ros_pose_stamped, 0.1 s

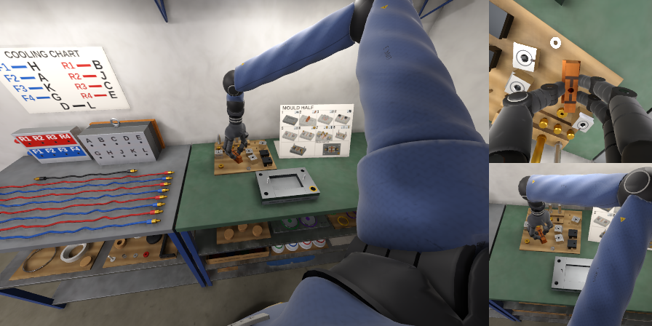R 776 -317 87, -1 4 -100, -18 98 4, 14, tips 0 -18 176, 15 18 178, -15 18 178. Base. Head -27 40. Camera 135 -45 609, 68 -34 -65, -45 -89 0
pose: {position: {x: 0.7756, y: -0.3166, z: 0.0868}, orientation: {x: 0.090, y: -0.996, z: -0.021, w: 0.003}}
gripper: {position: 0.0136}
thumb: {thumb_x: 0.0000, thumb_y: -0.0180, thumb_z: 0.1758}
index: {index_x: 0.0152, index_y: 0.0180, index_z: 0.1777}
middle: {middle_x: -0.0152, middle_y: 0.0180, middle_z: 0.1776}
base: {forward: 0.0000, left: 0.0000, turn_left: 0.000}
head: {pan: -0.469, tilt: 0.698}

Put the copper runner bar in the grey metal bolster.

pose: {position: {x: 0.7420, y: -0.3347, z: 0.1135}, orientation: {x: 0.050, y: -0.999, z: -0.019, w: -0.001}}
gripper: {position: 0.0000}
thumb: {thumb_x: 0.0000, thumb_y: 0.0079, thumb_z: 0.1630}
index: {index_x: 0.0152, index_y: -0.0044, index_z: 0.1679}
middle: {middle_x: -0.0152, middle_y: -0.0044, middle_z: 0.1679}
base: {forward: -0.0001, left: 0.0001, turn_left: 0.000}
